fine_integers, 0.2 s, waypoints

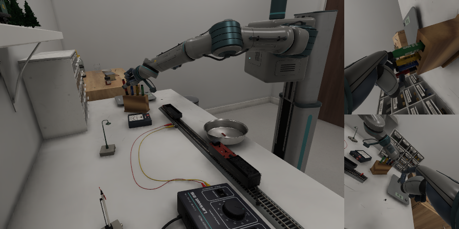R 499 -176 153, 36 12 -92, 88 27 38, 0, tips 33 78 94, 29 110 116, 5 28 74, -8 26 69, -19 29 64. L 750 -29 124, 89 -9 -45, 10 99 0, 0, tips 18 -37 104, 20 -57 104, 7 -32 70, -8 -28 64, -17 -31 57. Camera 523 945 364, 0 -92 -38, -100 3 -5
49904,-17643,15332,17123,23172,4667,0,3254,7781,9430,2874,11023,11563,509,2842,7445,-808,2600,6930,-1867,2855,6417,74969,-2915,12430,1013,20409,-641,0,1768,-3680,10389,1971,-5741,10388,676,-3223,6964,-812,-2838,6430,-1709,-3096,5673

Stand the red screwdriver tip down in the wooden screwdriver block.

49893,-17625,15347,17124,23171,4669,0,3214,7790,9498,2866,11007,11570,510,2840,7431,-844,2609,6820,-1777,2867,6470,74953,-2913,12059,1029,20564,-622,0,1770,-4170,9983,2086,-4904,9899,672,-3183,7036,-776,-2881,6349,-1633,-3090,5792
